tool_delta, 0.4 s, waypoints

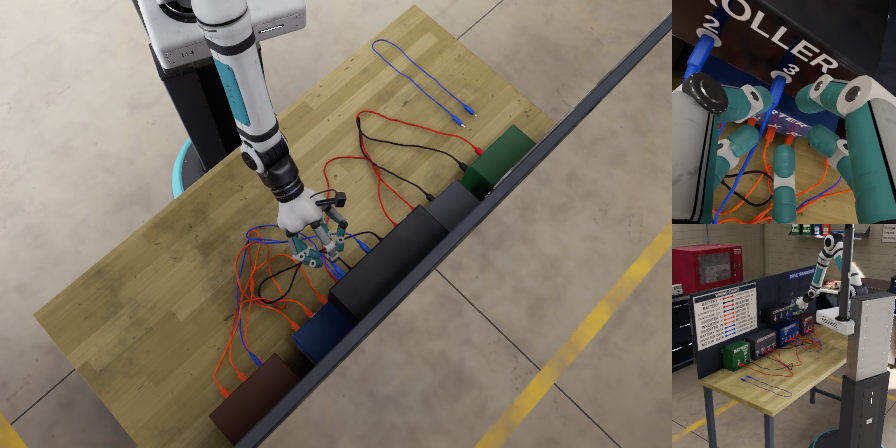R 19 1048 278, 46 66 -59, -88 23 -42, 39, tips 0 -28 146, 26 -8 146, 16 22 146, -16 23 147, -27 -9 147. Base. Camera 1351, 4 95 31, 100 -4 0

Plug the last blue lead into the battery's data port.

R502500486500498500501t500499500i501500500m500501501r500500500l500500500 B500500500
